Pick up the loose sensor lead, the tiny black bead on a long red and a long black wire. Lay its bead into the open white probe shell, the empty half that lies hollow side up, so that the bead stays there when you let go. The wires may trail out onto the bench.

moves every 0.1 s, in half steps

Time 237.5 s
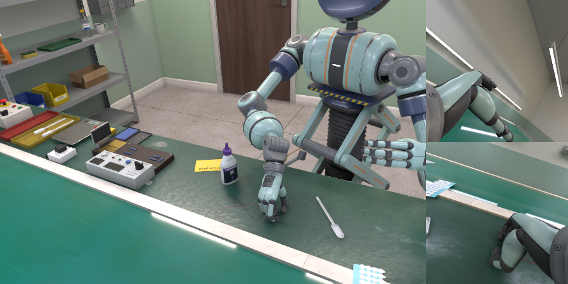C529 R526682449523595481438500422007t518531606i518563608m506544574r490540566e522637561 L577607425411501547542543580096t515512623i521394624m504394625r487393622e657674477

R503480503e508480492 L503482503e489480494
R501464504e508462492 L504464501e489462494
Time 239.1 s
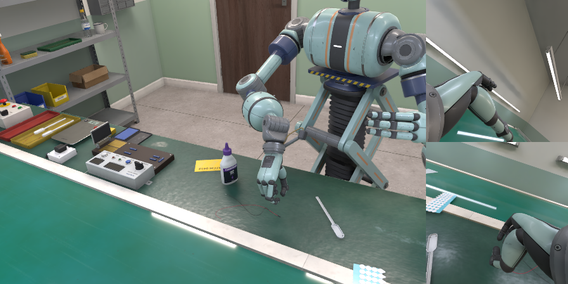C529 R526665449523596482438500421007t518531606i518563608m506544574r490540566e522620561 L577590425411501547542543580096t515512623i521394624m504394625r487393622e657657477

hold
hold
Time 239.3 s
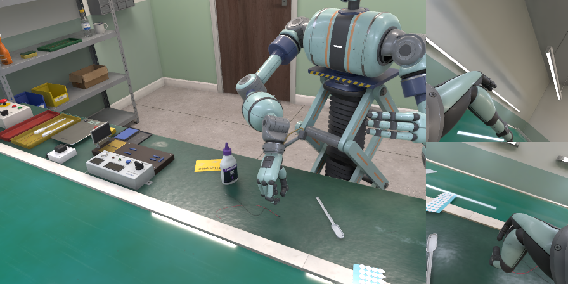C529 R526665449523596482438500421007t518531606i518563608m506544574r490540566e522620561 L577590425411501547542543580096t515512623i521394624m504394625r487393622e657657477

Li498500500m500512501r500507501
Li496500500m500543488r500533498
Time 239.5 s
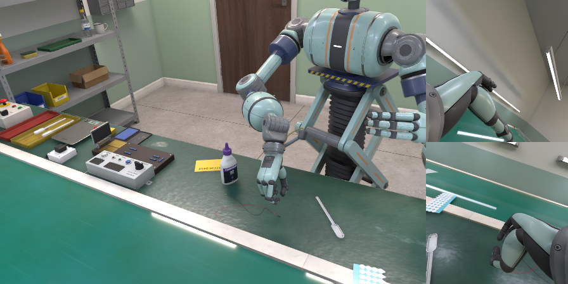C529 R526665449523596482438500421007t518531606i518563608m506544574r490540566e522620561 L577590425411501547542543580096t515512623i520394624m504401626r487398622e657657477

Li495500500m501558464r502561474
Lm502544455r502555453
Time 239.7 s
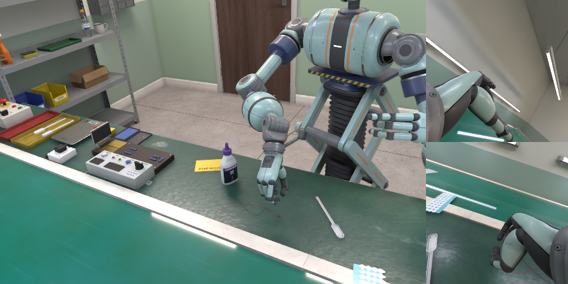C529 R526665449523596482438500421007t518531606i518563608m506544574r490540566e522620561 L577590425411501547542543580081t515512623i517394624m504437612r486430617e657657477

Li498500500m502520466r504529451
Lm501505485r502507473
